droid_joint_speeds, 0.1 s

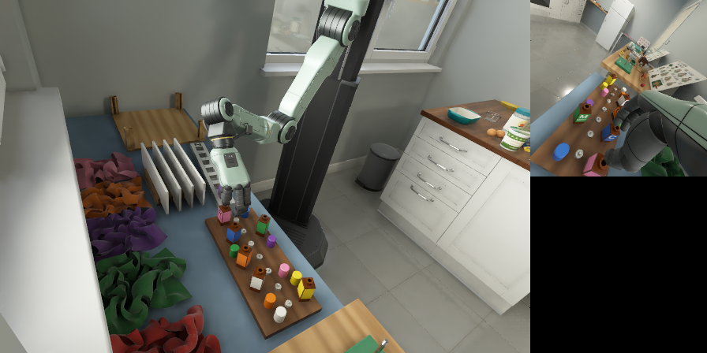R joints 20 28 91 36 -101 -56, 659 -77 131, 2 2 -100, 66 75 3, 47, tips 20 23 149, 31 89 150, 8 89 150, -13 48 80. Torso joints 630. Base. Camera 1262 152 709, -79 -20 -58, -36 92 17

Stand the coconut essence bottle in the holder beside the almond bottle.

[-0.12, 0.47, -0.87, 0.22, -0.20, -0.91, 0.59, 0.000, 0.000, 0.000, 0.000, 0.000, 0.000, 0.000, 0.000, 0.000, 0.000, 0.000, 0.000, 0.000, 0.000, 0.000, 0.00]
